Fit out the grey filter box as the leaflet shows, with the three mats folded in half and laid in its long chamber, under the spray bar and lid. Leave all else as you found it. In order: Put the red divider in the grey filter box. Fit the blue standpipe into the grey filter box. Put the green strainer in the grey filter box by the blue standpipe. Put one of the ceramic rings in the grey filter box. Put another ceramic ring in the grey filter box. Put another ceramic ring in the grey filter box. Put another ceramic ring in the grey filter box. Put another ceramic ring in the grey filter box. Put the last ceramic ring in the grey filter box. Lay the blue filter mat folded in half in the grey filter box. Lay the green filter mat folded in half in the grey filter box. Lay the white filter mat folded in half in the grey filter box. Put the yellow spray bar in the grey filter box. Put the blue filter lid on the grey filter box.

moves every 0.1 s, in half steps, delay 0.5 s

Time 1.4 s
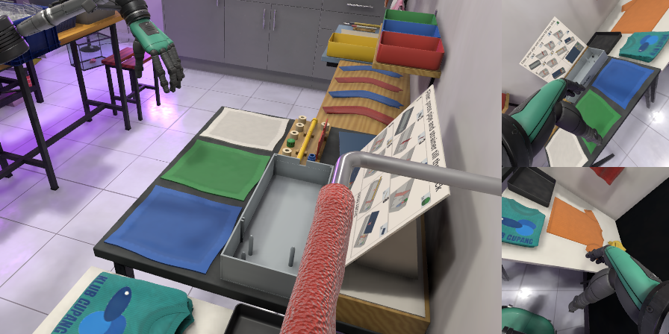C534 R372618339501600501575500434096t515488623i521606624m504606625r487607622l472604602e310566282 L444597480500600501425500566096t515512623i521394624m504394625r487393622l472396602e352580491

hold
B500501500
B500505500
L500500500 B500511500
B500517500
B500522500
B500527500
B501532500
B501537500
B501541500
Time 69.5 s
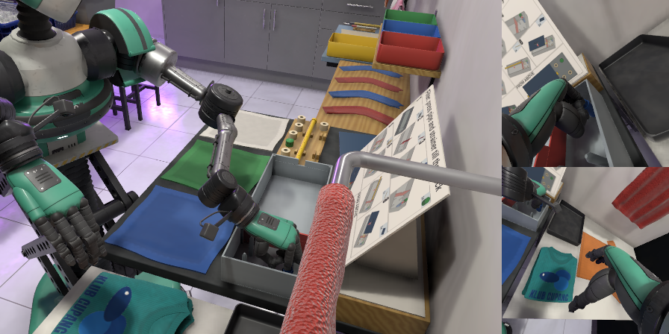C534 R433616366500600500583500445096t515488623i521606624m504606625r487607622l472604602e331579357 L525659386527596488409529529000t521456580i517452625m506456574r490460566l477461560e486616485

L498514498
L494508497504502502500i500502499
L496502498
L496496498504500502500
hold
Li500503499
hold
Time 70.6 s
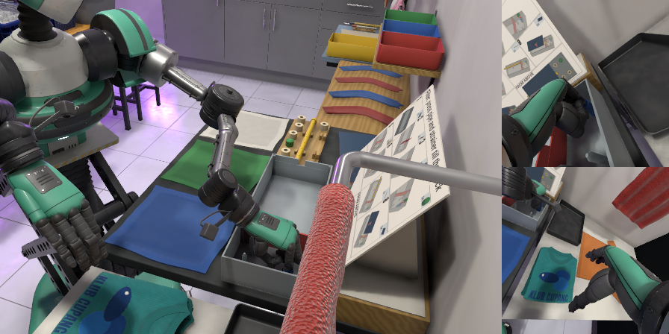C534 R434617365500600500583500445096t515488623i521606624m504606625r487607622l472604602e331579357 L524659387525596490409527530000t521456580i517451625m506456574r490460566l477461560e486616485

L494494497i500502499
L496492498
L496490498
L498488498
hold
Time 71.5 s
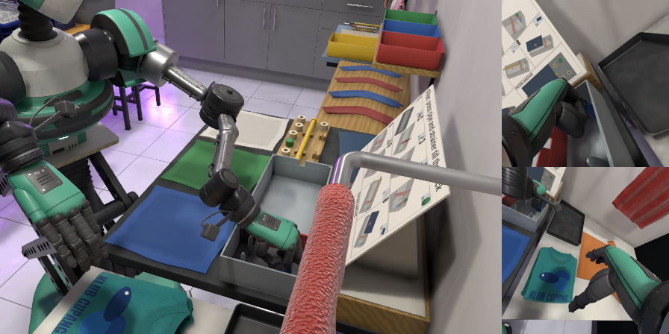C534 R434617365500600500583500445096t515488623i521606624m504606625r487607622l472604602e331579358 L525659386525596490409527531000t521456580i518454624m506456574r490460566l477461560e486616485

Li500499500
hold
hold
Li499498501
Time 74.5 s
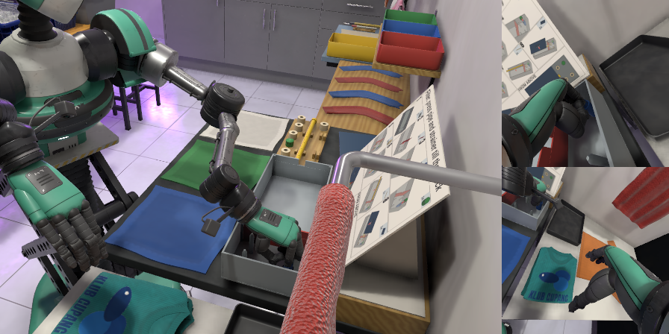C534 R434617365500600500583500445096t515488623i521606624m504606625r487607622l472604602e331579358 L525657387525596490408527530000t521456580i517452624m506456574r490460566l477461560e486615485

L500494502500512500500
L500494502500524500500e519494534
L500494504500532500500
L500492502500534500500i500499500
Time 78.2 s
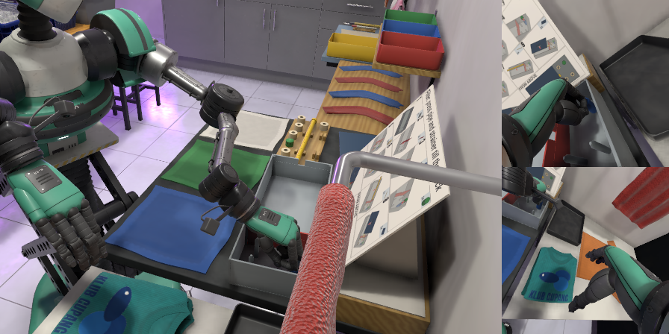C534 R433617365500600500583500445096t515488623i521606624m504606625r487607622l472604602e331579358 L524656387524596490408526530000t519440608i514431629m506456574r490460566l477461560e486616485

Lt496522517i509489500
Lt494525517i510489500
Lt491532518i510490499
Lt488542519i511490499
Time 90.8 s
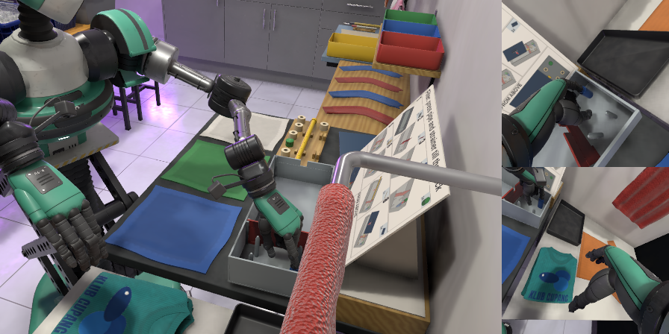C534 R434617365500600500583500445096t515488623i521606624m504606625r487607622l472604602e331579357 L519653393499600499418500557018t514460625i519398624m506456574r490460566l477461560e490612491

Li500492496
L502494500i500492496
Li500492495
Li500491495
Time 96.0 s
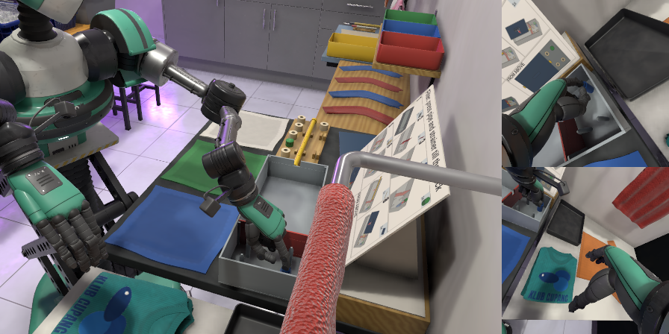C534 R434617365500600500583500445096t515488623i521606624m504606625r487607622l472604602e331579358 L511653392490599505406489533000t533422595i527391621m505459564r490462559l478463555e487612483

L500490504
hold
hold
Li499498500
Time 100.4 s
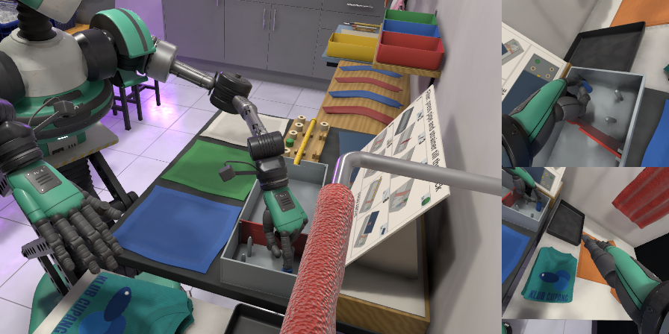C534 R433617365500600500583500445030t559602576i527640601m504653602r482644598l460622586e331579358 L519656400492600503446493584000t533422595i529390621m505459564r490462559l478463555e491613502

R578540520497476488500
R578540520497474488500 Li498507503
R578540522497474488500t497501500 Li498507503
R578540522497474488500
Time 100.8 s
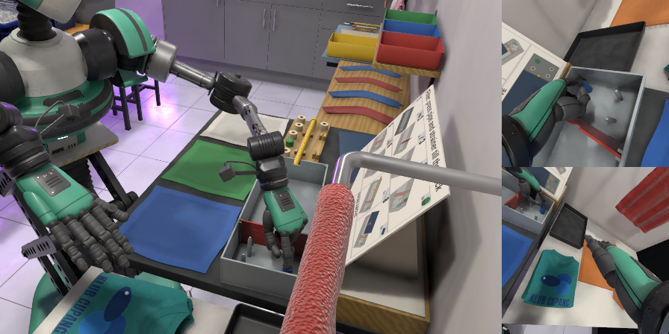C534 R438619366502600499586498450028t556604575i527640601m504653602r482644597l460623585e333579357 L519656400492600503445493584000t533422595i529389621m505459564r490462559l478463555e491613502

R578540520497474488500i500503496
R578540520497474488500t501500500e556514502
R578540520495474487500 Li498507502
R578540522495474487500
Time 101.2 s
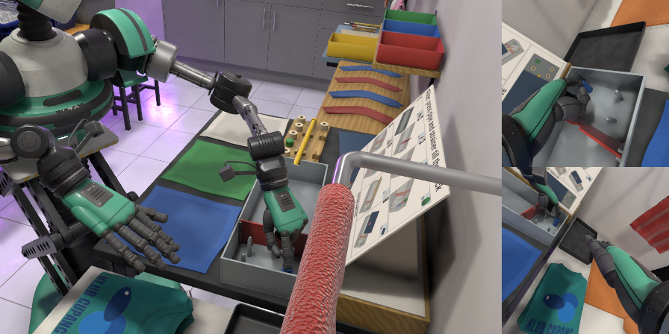C534 R454627370510600498593490466028t557603574i527640601m504653602r482644597l460623585e343582355 L520656400492600503446493584000t533422595i529390621m505459564r490462559l478463555e491613502

R574546521497476490500t501500500 Li498507502
R570550521499478492500
R566554525501482494500
R562556524501484494500t497501500
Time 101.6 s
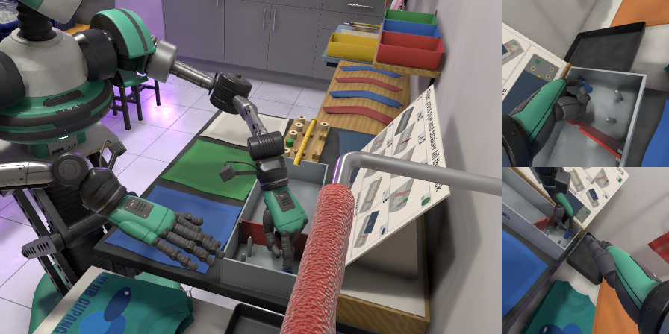C534 R470635374518598499597482483028t555604574i526640601m504653602r482644597l460623585e355586355 L519656400492600503446493584000t533422595i529390621m505459564r490462559l478463555e491613502

R550550521500488496500t496501500
R537538514498492498500t498501500
R519520508500496498500t502499500 Li498507503
Rt502499500
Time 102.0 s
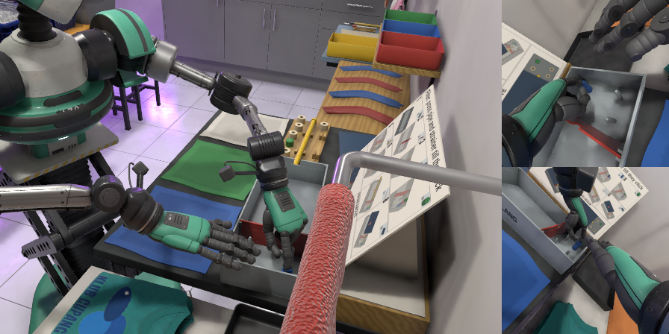C534 R486645379524597501597476501028t557603574i526640601m504653602r482644597l460623585e371592358 L519656400492600503446493584000t533422595i529390621m505459564r490462559l478463555e491613502

hold
hold
hold
R502504496
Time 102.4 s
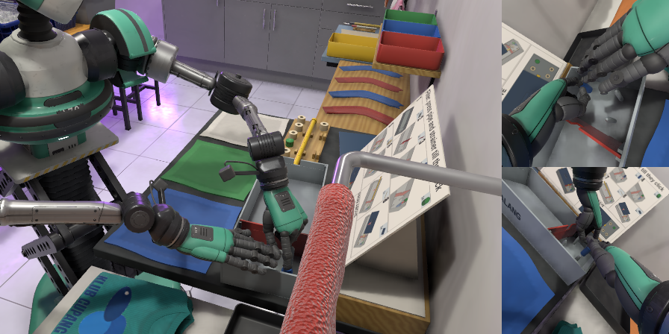C534 R494653382525597502597475507027t554604574i526640601m504653602r482644597l460623585e378595361 L519656400492600503446493584000t533422595i529390621m505459564r490462559l478463555e491613502

R503506492
R503508490 Li499508503
R503506492
R503508492
R502510496
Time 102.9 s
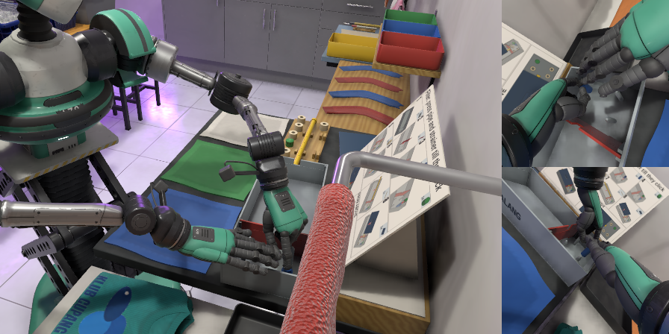C534 R494653382526597502596474508028t556604574i526640601m504653602r482644597l460623585e379596361 L519656400492600503446493584000t533422595i529390621m505459564r490462559l478463555e491613502

R500512498
R500512500
R500512500
R502512502 Li498508503
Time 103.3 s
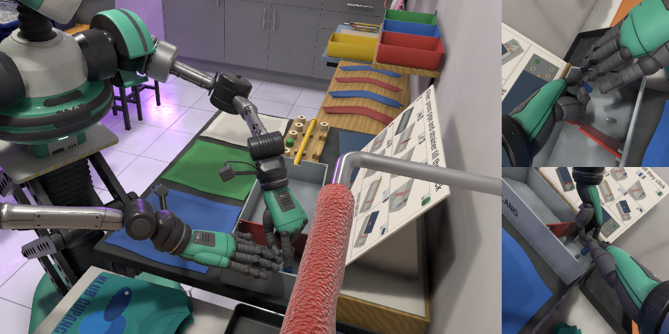C534 R495654380526597502596474507028t556604574i526640601m504653602r482644597l460623585e379596361 L519656400492600503446493584000t533422595i529390621m505459564r490462559l478463555e492613502

R502512500
R500512500
R500512500
R500512500m500499502
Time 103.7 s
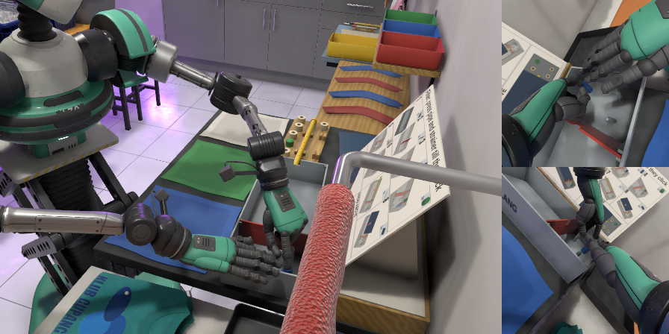C534 R495657380526597502596474507028t556604574i526640601m504653602r482644597l460623585e379597361 L520656400492600503446493584000t533422595i529390621m505459564r490462559l478463555e492613502

R500512500m500499502
hold
Rm499497504
Rm498496505
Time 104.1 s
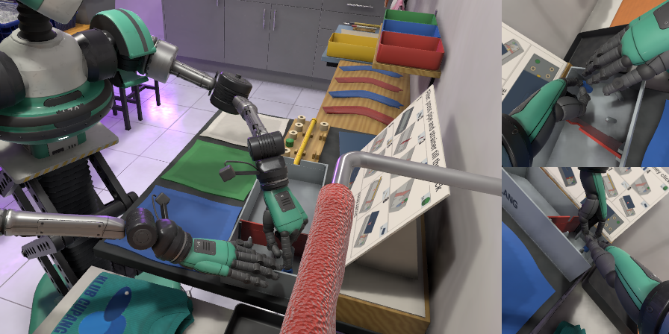C534 R495659380526597502596474508029t556604574i526640601m504654601r482644597l460623585e380599362 L520656400492600503446493584000t533422595i529390621m505459564r490462559l478463555e491613502

hold
R500506498 Li498509502
R500512498m497496505
R500516498
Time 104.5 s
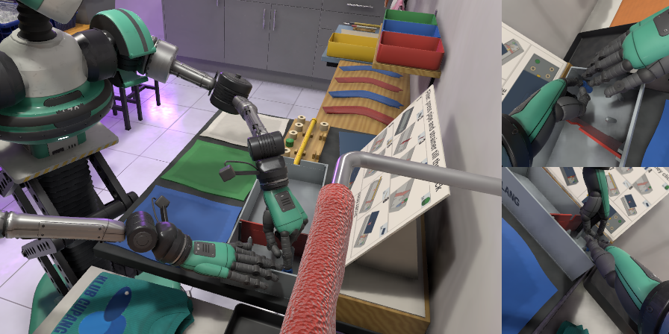C534 R495661380527596502596473508030t556604574i526641601m506656599r482644597l460623585e380599362 L519656400492600503446493584000t533422595i529390621m505459564r490462559l478463555e491613502

R498516498m497494507 Li498508503
R498516498m497493508
R498518498
R498520496m496493508 Li497510504
R496520496m496493508
R496522496t499501500m496492508
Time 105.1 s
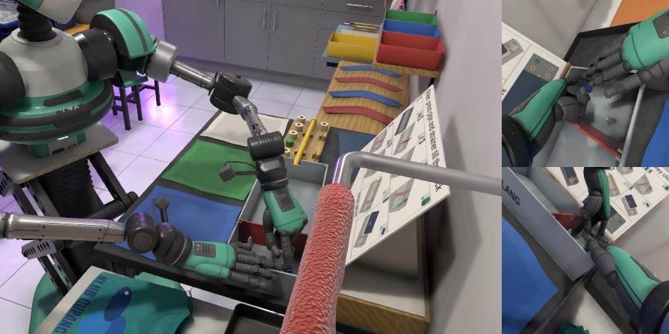C534 R495661380527596502596472508030t556604574i526641601m506656598r482644597l460623585e380600362 L519656401492600503446493584000t533422595i529390621m505459564r490462559l478463555e491613502

R496522496m496492509
R496522496m495492509r501499501
R497524494t499500500m495492509
Rt500500501r501499502 Li498511504
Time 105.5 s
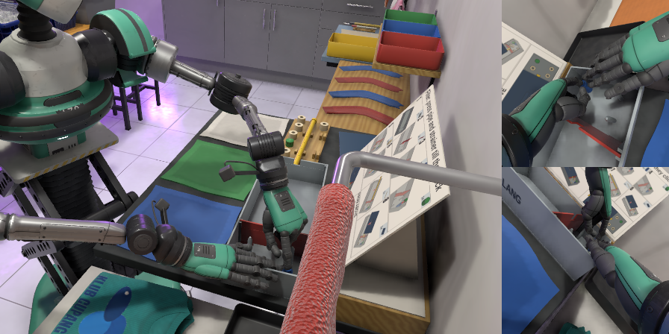C534 R496662380528596502595472509030t556604574i526641601m506655599r482644597l460623585e380601362 L519656401492600503446493584000t533422595i529389621m505459564r490462559l478463555e491613501

R497526494m495491510
Rm495491510 Li498512504
Rt498501500m495490510r502501499
Rt500500499m495490511
Rt499500500 Li498513504
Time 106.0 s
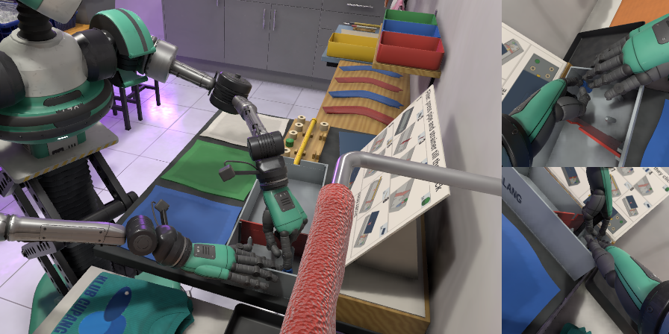C534 R496663380529596502595471509029t555604574i526641601m505655600r482644598l460623585e380601362 L519656401491600503446493584000t533422595i529389621m505459564r490462559l478463555e491613501

Rm495490511r502502498
Rm494489511
Rt499500500
Rm493489511r503501499 L499514506
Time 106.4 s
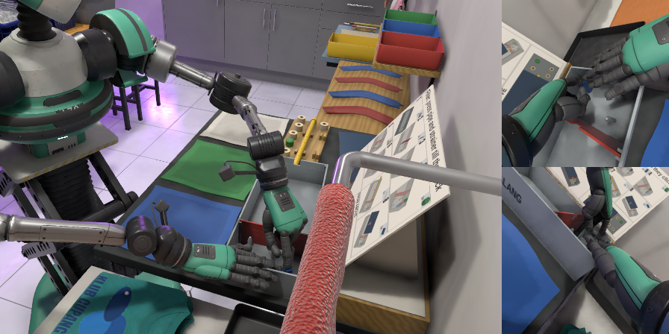C534 R496663381529596502595471509028t556604574i526641600m505654601r481644599l460623585e380601362 L519656401492600503446493584000t533422595i529389621m505459564r490462559l478463555e491613501

Rt502500500m493489511r503501498 L500510504
L500506502
Rt503499500m492489511r503501499 L500504500
Rt501499500 L500500502
L498496502
Rm492489511r504501499 L498492502
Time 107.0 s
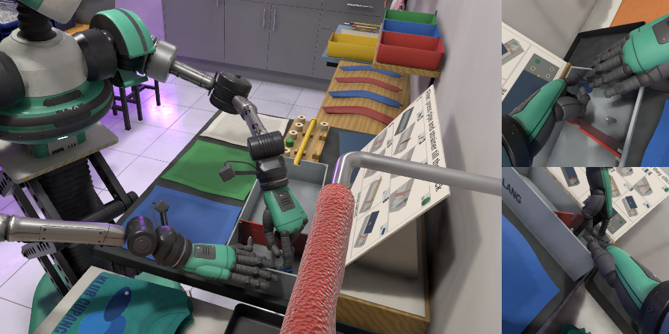C534 R496663380529596502595471509027t552605574i526641600m506653602r482645598l460623585e380601362 L519656400491600503445493584000t533422595i529390621m505459564r490462559l478463555e491613501

Rt501500500 L500490502
Rm491489511 L500488502500500500500i499510503
L500484502
Rt501499500m491490511 L500480502
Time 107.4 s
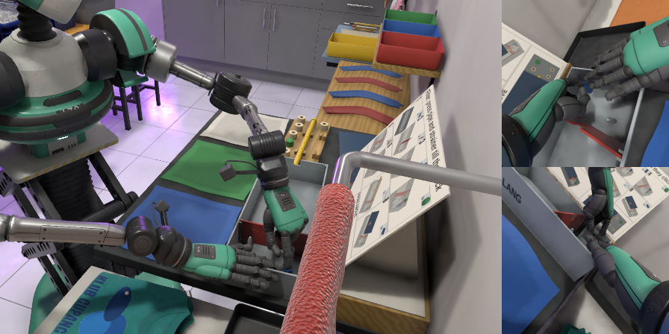C534 R496663380530596502595470509028t555604574i526641600m506653602r481645598l460623585e380601362 L520655400491599505445491583000t533422595i529391622m505459564r490462559l478463555e492613500

Rr505502498 L500476500i499510503
Rm490489512r505502498 L500472500
Rt503499500m490486514r505502497 L500470500
Rt504499500m490485515r506501498 L498490502i499506502
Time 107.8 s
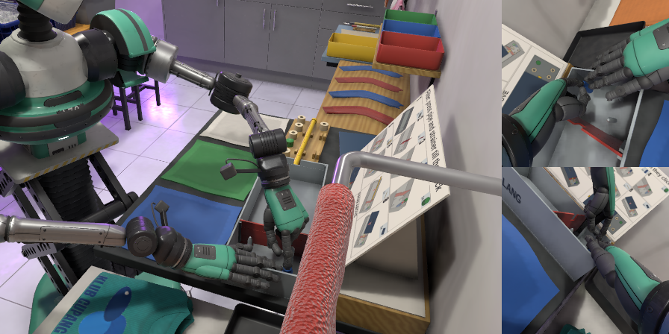C534 R496663380530595502595470509028t555604574i526641600m506653602r481645598l460623585e380601362 L519654400490599507445489583000t533422595i528391622m505459564r490462559l478463555e492612499

Rt500501500m492484515r507503497 Li500499500
Rt497501500m492487512r508503496 L503504494i501497499
Rm493483515 Li501495498
R490532495t500500501m493488510r509501499 Li501495498
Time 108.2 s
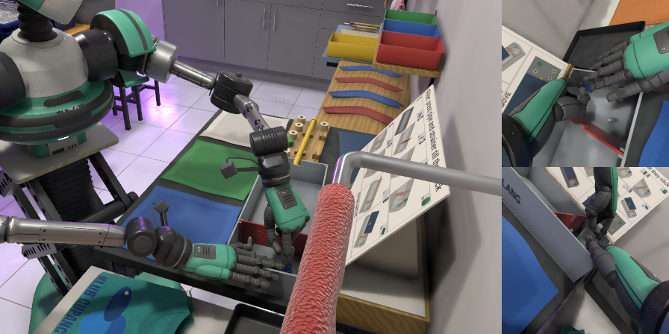C534 R496662380531595502595469509030t556603574i526641600m505656599r481644599l460623585e380602362 L520651400490599507445488583000t533422595i528396623m505459564r490462559l478463555e492611499

R490532495t499501500m493489509r509504494
Rm493490508r510505493
R492532495m493490508r510505493 L503504494i500498499
Rt501500500m493490508r511505492 L505506494i500497499
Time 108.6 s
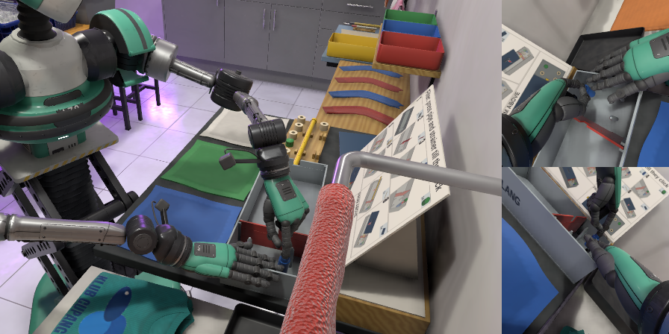C534 R496662380531595501595469509029t557603574i526641600m503653602r480643600l460623585e380602362 L519649401491599506445490583000t533422595i528399624m505459564r490462559l478463555e492611500

R492530497m493490507r511505492 Li501496499
Rm493491506r512505491
Rm493492505r512504492 L502502496i501498499
Rt499500500r512502495 Li500499500
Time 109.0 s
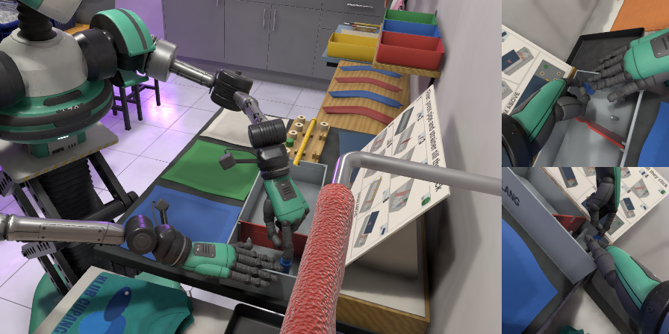C534 R496661380531595501595469508028t556604574i526641600m504652604r480643600l460623585e380602362 L519649401491599505445490583000t533422595i528395623m505459564r490462559l478463555e492611500

R494524499t499500500m492497503r512499498
Rm492498502r512499497
Rt500500501r511501494
R496524500m491497503r511502494 Li500499500
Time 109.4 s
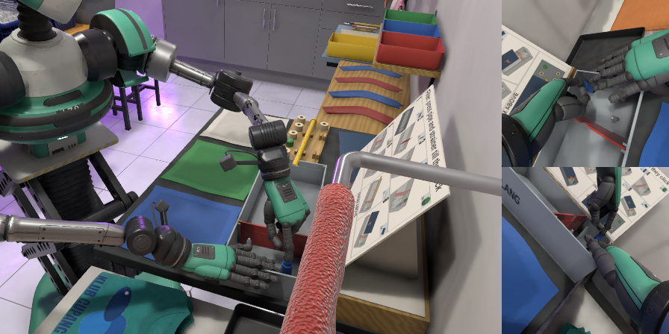C534 R496663380530595501595470508027t557604574i526641600m504650605r481646596l460623585e379602362 L519650400491599506445490583000t533422595i529390621m505459564r490462559l478463555e492611499

Rt501499501m491498503r512502497e514480503
R496524498t501499500r512501499e520460504 Li500499499
Re525450507 Li500499499
R494524497i500502497m491494507r512500500e523454506
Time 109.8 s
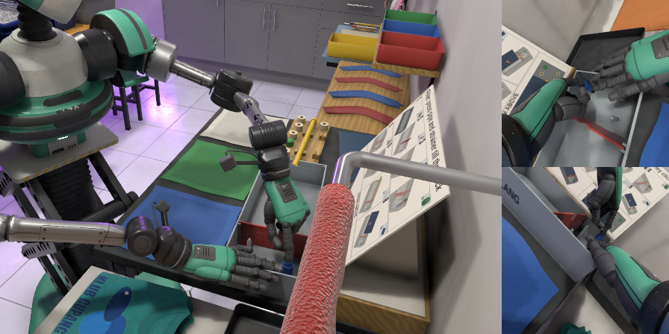C534 R496663380528596502596471507027t554605574i526641600m505651603r481647593l460623585e380601362 L520650400491599505445490583000t533422595i529389621m505459564r490462559l478463555e492611499

R492524495t501500500m491493508r512500501e523456508 Li499502500
R492524495497500506500r512500501e525458513
R492520495m490491510r512500501e525460515 L502498496
R492502495t502499500m490490510r512499501 L502494498i500502501
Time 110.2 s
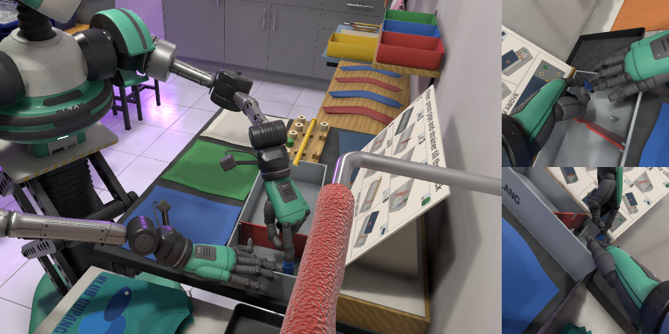C534 R496663380528596502596472507029t553604575i526641600m505655599r482647591l460623585e383594363 L519650400491599505445490583000t533422595i529389621m505459564r490462559l478463555e492610499

R491480493m490490511r512499501 L500488498i500501501
R479450488504500504500t502499500m490490510r512499501 L502476498
R469432485506502503500t501500500r512499501e487396513 L498468500
R471442485512504501500t499501500m491493506r509499501e510386537 L496468502e502492498
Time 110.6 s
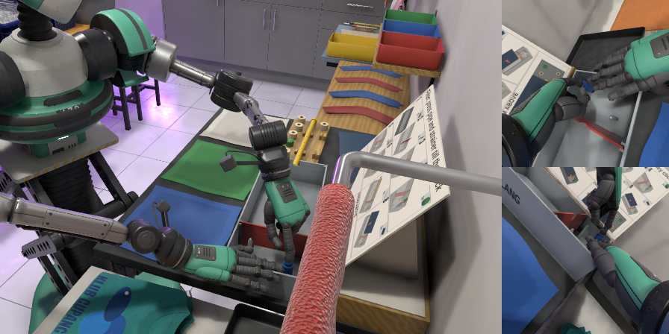C534 R496663380528596502596472507029t554604574i526641601m505656599r482647593l460623585e385588364 L520650400491599505445490583000t533422595i528390621m505459564r490462559l478463555e492611499

R482464482518506502500m493496503r500499501e525406549 L498474502i501499500e504486500
R492478483522506502500m500504496r498499502e515450530 L502482502
R494480483526506505500m502507493r497499502e495482506 L504478500
R490478483531508507500t501499500m504507493r497499502e487498493 L500472500
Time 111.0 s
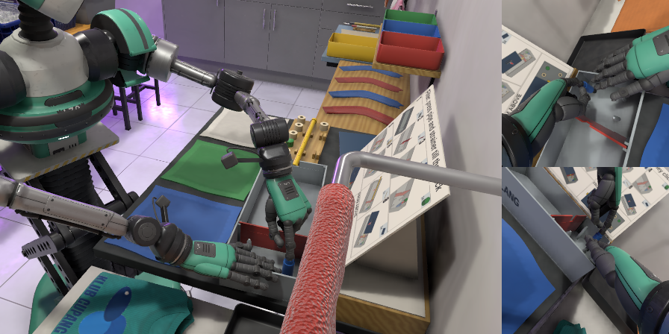C534 R495659379526597502596474508027t556603574i526641601m504650606r485644597l460623585e386578365 L520648400490599506445490583000t533422595i528391622m505459564r490462559l478463555e492610499

R486474481535510508500m503504496r497500500e483502488 L496466500500498500500i500499499
R488472483536512506500t500500501m503504496r496500500e483502488 L496466502500494500500
R490474483536510506500e485506488 L496466504500492500500
R490476483536510506500t499501500r498500500e485508488 L494470503500490500500
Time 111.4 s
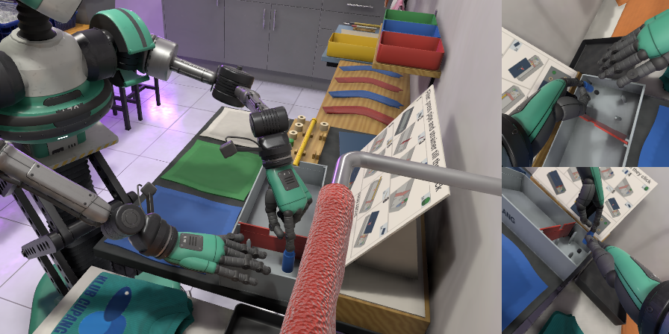C534 R490649377525596514597474502024t556604574i526641601m499645610r488646596l460623585e387561371 L520641400490599506445490583000t533422595i529390622m505459564r490462559l478463555e493606499

R488476483536510506500e487508489 L494472503500488500500
R490474483536510506500e485506490 L492470501500488500500i499500500
R493480487536510504500t501500500 L488474503502488500500i499501500
R501482492534510499500 L484476502500488500500
